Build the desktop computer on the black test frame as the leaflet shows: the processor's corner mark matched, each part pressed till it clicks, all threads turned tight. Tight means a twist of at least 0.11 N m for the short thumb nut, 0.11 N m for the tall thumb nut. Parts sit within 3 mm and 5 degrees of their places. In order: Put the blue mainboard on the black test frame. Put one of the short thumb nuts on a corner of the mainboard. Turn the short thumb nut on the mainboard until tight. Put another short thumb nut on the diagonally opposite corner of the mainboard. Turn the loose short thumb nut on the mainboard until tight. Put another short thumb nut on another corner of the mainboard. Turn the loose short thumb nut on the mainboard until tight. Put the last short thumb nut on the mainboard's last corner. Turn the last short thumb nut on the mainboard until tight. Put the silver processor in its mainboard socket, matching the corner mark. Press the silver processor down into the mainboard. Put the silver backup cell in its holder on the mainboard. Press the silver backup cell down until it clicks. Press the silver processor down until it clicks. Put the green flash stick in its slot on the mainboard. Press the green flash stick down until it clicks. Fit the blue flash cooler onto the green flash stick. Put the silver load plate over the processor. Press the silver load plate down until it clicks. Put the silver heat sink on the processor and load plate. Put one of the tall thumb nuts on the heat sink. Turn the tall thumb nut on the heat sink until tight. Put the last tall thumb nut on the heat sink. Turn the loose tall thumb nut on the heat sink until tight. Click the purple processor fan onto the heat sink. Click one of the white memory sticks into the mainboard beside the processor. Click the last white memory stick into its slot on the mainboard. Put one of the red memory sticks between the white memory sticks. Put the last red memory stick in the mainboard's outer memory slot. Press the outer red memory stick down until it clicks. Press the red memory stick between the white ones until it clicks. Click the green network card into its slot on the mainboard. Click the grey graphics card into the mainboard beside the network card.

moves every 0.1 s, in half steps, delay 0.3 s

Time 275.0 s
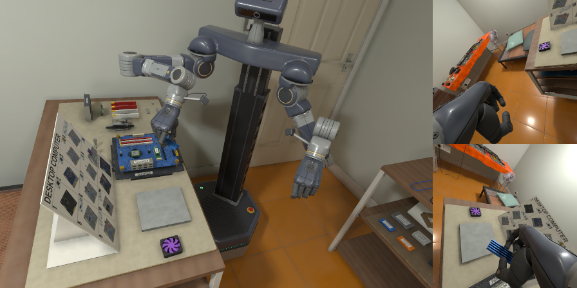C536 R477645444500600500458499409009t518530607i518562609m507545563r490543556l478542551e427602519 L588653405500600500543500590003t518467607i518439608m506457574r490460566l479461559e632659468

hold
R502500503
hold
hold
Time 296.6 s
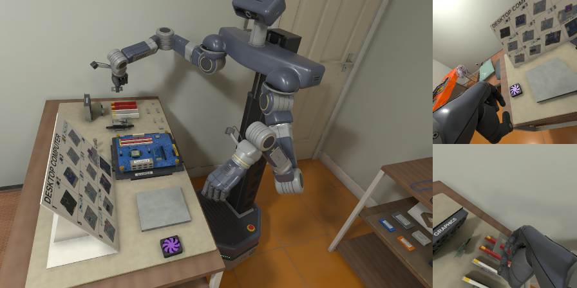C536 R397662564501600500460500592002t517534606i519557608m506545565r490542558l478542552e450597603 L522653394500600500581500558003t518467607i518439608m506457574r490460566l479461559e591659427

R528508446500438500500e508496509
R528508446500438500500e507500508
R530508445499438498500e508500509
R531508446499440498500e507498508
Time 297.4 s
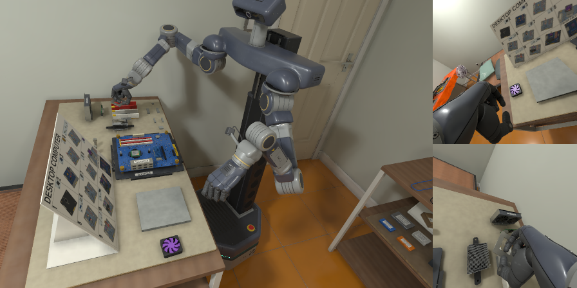C536 R409666539501600501402501521002t518533607i519556607m506545565r490542557l478542552e454595607 L522653394500600500581500558003t518467607i518439608m506457574r490460566l479461559e591659427

R529508447497440499500i501496499
R531508446499438498500
R530508445497438499500e493494488
R528508446497440499500e489488486
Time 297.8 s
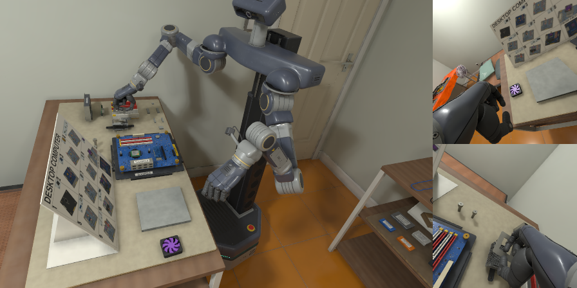C536 R414668526501600500403501474002t518533607i519556607m506545565r490542557l478542552e455595609 L522653394500600500581500558003t518467607i518439608m506457574r490460566l479461559e591659427

R528508446497440499500e485488479
R528506446497438499500
R528508446497438499500
R528508446497438499500
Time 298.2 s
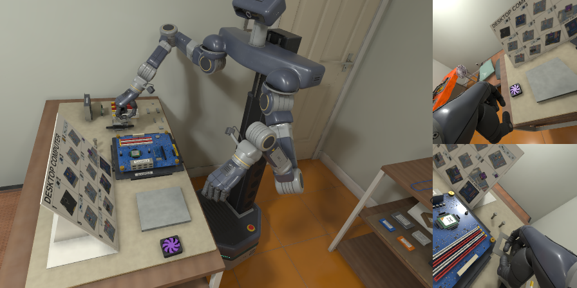C536 R421670514502600500426501433002t518533607i519556608m506545565r490542557l478542552e452593605 L522653394500600500581500558003t518467607i518439608m506457574r490460566l479461559e591659427

R529508447497438499500
R529508447499438498500
R530508445499438498500
R530508445497438499500
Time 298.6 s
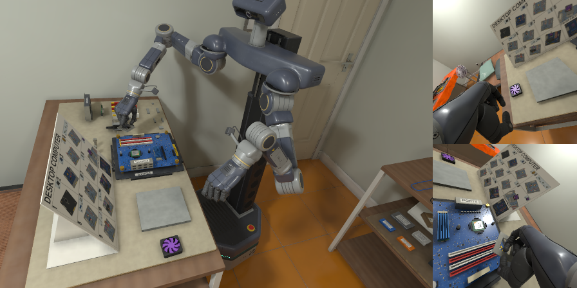C536 R426672501503600499464500407002t518533607i519556608m506545565r490542557l478542552e447597598 L522653394500600500581500558003t518467607i518439608m506457574r490460566l479461559e591659427

R528512450497440499500e477554439
R525518457497448499500t501505497i500496498e481544437
R518540468498464501500e489542451
R511560484498478501500e496546463
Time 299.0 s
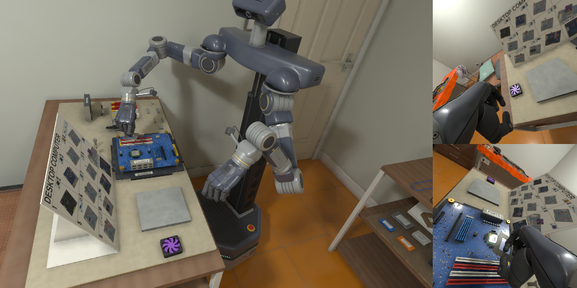C536 R432674489505600500510499400002t518533607i519556608m506545565r490542557l478542552e441611587 L522653394500600500581500558003t518467607i518439608m506457574r490460566l479461559e591659427

R506552494e500534477
R503532501500498500500
R499512503
hold
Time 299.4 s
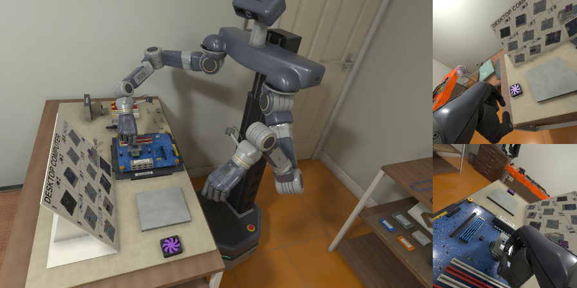C536 R436684483505600500534498406002t518534607i519557609m506545565r490542557l478542552e440619579 L522653394500600500581500558003t518467607i518439608m506457574r490460566l479461559e591659427

hold
hold
hold
hold
hold
